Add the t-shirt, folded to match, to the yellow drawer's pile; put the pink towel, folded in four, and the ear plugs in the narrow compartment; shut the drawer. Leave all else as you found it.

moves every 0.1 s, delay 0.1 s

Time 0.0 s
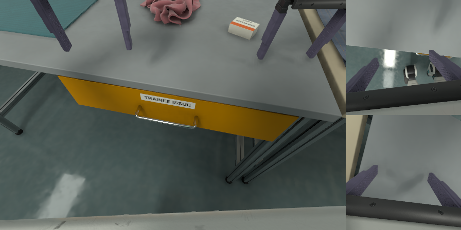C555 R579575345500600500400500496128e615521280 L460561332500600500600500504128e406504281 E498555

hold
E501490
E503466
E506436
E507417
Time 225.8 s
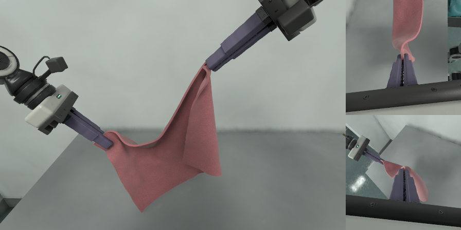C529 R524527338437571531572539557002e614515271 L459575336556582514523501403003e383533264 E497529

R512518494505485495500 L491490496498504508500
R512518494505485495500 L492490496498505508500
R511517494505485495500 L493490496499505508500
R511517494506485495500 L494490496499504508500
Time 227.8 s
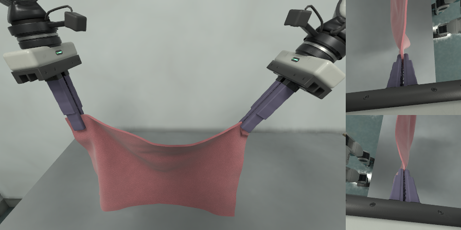C529 R543557328447585500501500600002e619530272 L449558329514599500499500400003e399515271 E497529

hold
hold
R500500500
hold
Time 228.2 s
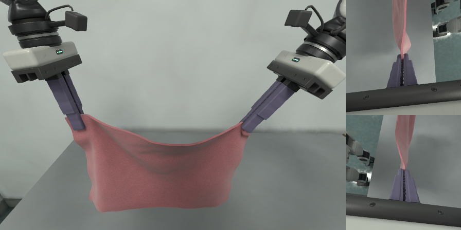C529 R543557328447585500501500600002e620530272 L449558329513599500499500400003e399515271 E497529

hold
R500500501
hold
hold
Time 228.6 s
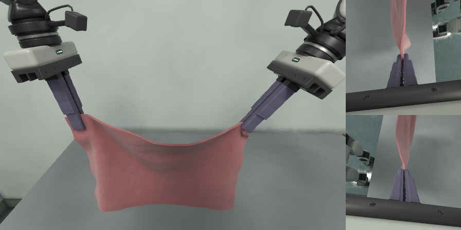C529 R543557329447585500501500600002e619530273 L449558329514599500499500400003e399515271 E497529

hold
E501506
E506524
E510543
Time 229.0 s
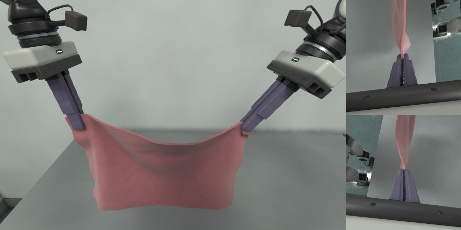C529 R543557329447585500501500600002e620529272 L450557329514599500499500400003e399514271 E497529

E512548
E509535
hold
hold
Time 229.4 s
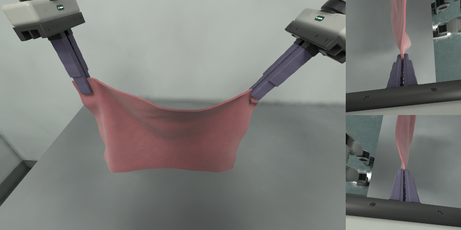C540 R548553327447585503506500600002e622525268 L454553332514599499495500400003e402510276 E500539

hold
hold
hold
hold
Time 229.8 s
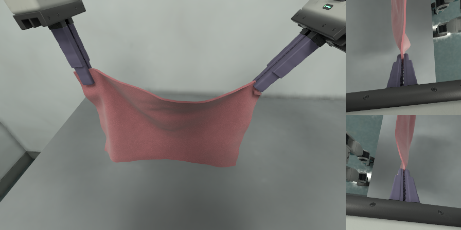C540 R548552327447585503506500600002e622524267 L455552332514599499494500400003e402510277 E500540

hold
hold
hold
hold
